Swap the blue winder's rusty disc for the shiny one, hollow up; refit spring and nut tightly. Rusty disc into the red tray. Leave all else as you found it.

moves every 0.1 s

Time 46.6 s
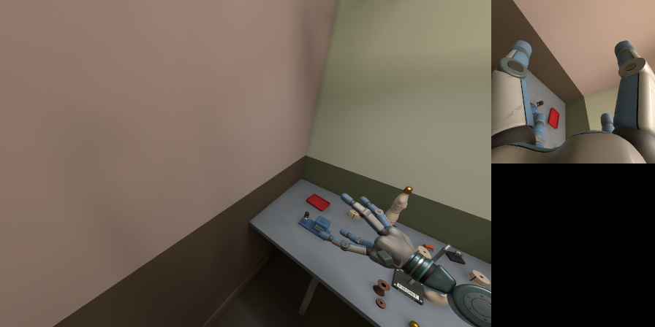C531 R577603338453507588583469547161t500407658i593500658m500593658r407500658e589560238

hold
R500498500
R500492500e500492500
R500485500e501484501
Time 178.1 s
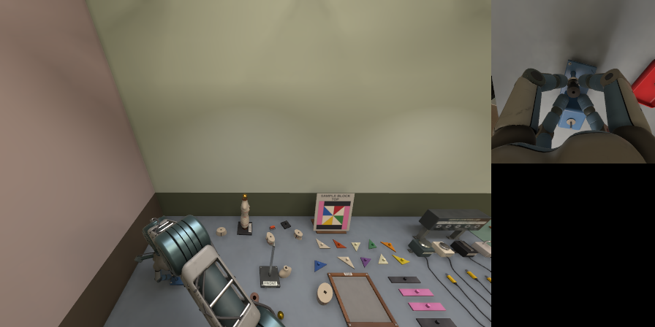C531 R418695345500600500542500591031t500475657i525500658m500525657r476500657e463588306

R500499500500445500500
R500499500500446500500m500501500
R500500500500446500500
R500500500500445499500e500501502
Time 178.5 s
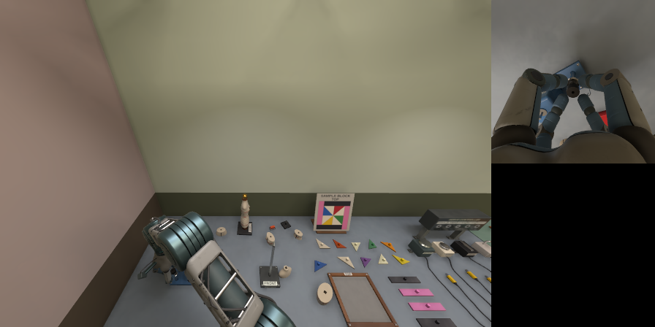C531 R418695345500600500464499593031t500475657i525500658m500525657r476500657e464587308

R501500500500445499500
R500500499500446500500
R501500500499446500500
R500500501500446500500
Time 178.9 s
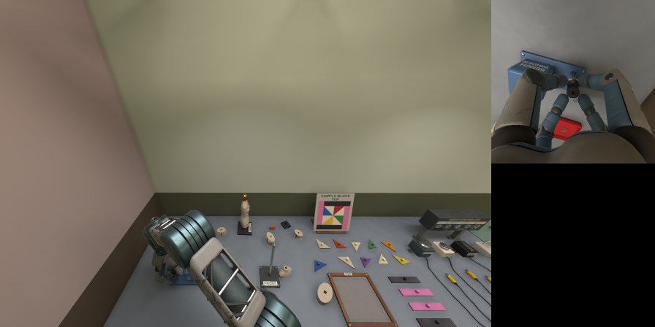C531 R418695345500600500408500540032t500475657i525500658m500525657r476500657e465587310

R500500500500445500500
R500500500500445500500
R501499500500446500500
R500499500500446500500
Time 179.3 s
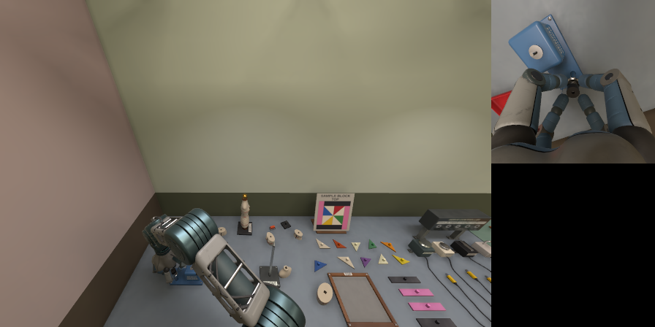C531 R418695345500600500407500462032t500475657i525500658m500525657r476500657e466588312

R500500500500446500500
R500500500500445500500
R500500500500445500500
R500500500500446500500e501500500
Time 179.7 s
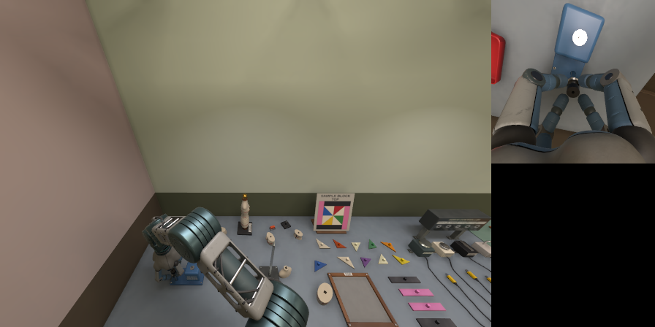C531 R418695345500600500463500407032t500475657i525500658m500525657r476500657e468589313

R500500500500446500500
R500500499500445500500
R501499500500445500500
R501499501500448500500
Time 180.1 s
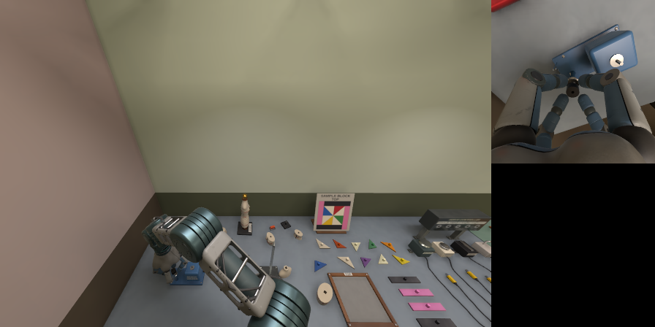C531 R418695345500600500540499408032t500475657i525500658m500525657r476500657e469589314

R500500500500457500500
R500500500500469501500t500505500i495500500m500495500r505500500
R500500500500484501500t500510500m500490500r509500500
R500500500500496500500t500507500i495500500m500490500r506500500
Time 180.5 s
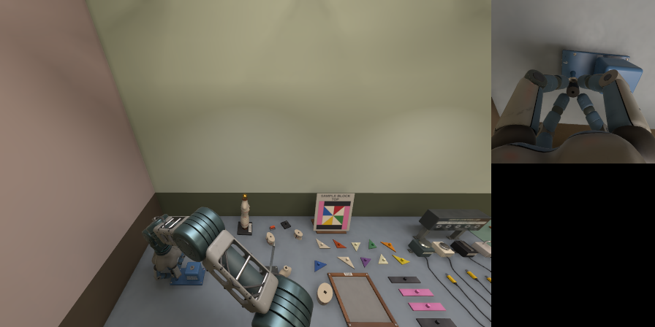C531 R418695345500600500577500437023t500479657i522500658m500522657r479500657e470590314

R500500500500505500500t500505500i495500500m500495500r504500500
R500500500500512500500t500499500i495500500m500500499r498500500
R500501500500528500500t500507497i492500496m500490495r509500496
R500501500500545500500t500517490i477500486m500474485r525500486
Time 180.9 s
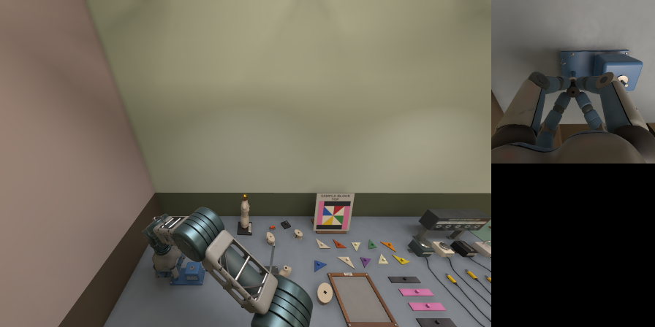C531 R418695345500600500563500423019t500481658i518500658m500519658r481500657e469590314

R500500500500553500500t500524486i469500478m500465477r534500478
R500500500500554500500t500524486i468500478m500465476r534500477
R500500500500555500500t500523486
R500499500500555500500
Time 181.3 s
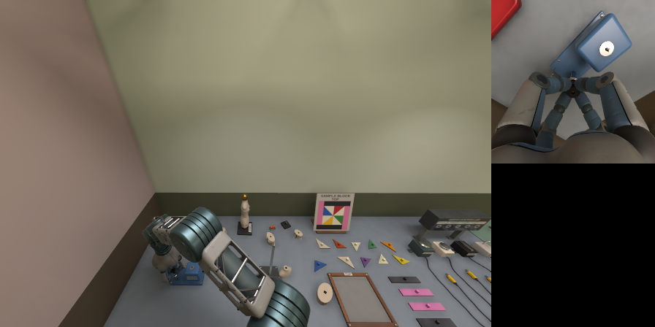C531 R418695345500600500490500400016t500483657i517500657m500517657r483500657e468589313

R500499500500555500500
R500500500500554500500
R500500500500554500500
R500500500500555500500
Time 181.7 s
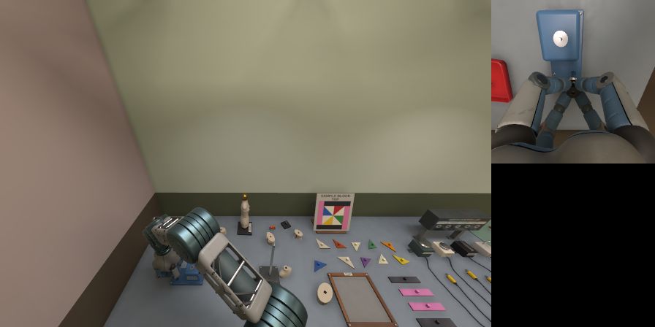C531 R418696345500600500422500437016t500483657i517500657m500517657r483500657e467588312

R500500500500555500500
R500500500500554500500e494499494
R500500500500554500500
R500499500500555500500
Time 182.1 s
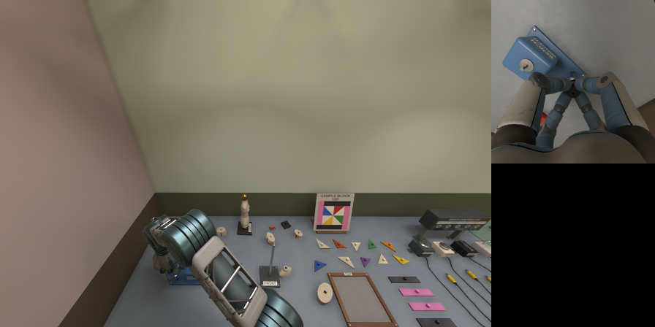C531 R418695345500600500401500512016t500483657i517500657m500517657r483500657e465587310

R500499500499555500500
R500500500499555500500
R500500500500554500500
R500499500500554500500i468500478m499465476r534500477
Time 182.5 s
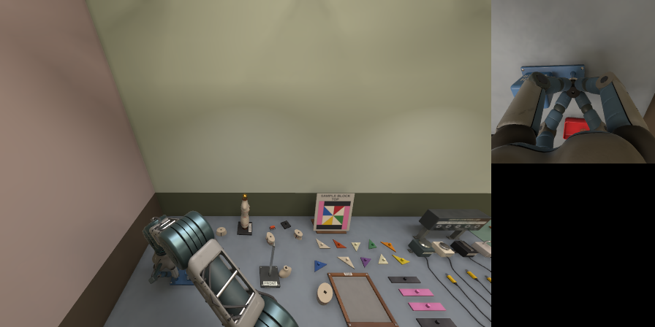C531 R418696345500600500439500579016t500483657i517500657m500517657r483500657e464588309

R500499500500555500500
R500500500500555500500
R500499500500554500500
R500499500500554500500
